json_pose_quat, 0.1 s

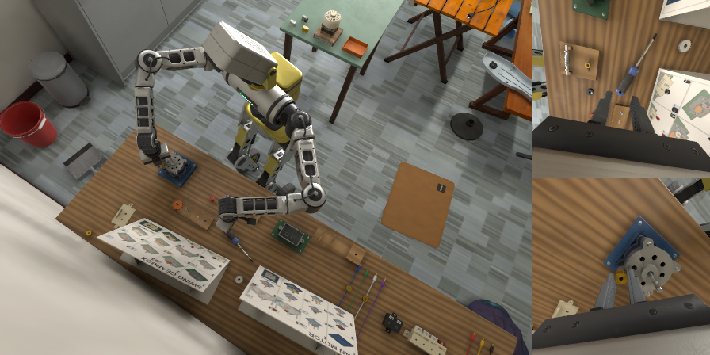R 505 -127 99, 0 0 -100, -91 41 0, 21. L 465 295 163, 0 0 -100, 97 25 0, 33. Base. Camera 600 582 1394, -27 -25 -93, -72 69 3
{"right": {"position": [0.505, -0.127, 0.099], "rotation": [0.002, 0.545, -0.839, -0.002], "gripper": 0.021}, "left": {"position": [0.465, 0.295, 0.163], "rotation": [0.002, 0.612, 0.791, 0.001], "gripper": 0.033}, "base": [0.000, 0.000, 0.000]}

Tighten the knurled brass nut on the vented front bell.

{"right": {"position": [0.505, -0.127, 0.100], "rotation": [0.000, 0.549, -0.836, -0.002], "gripper": 0.036}}
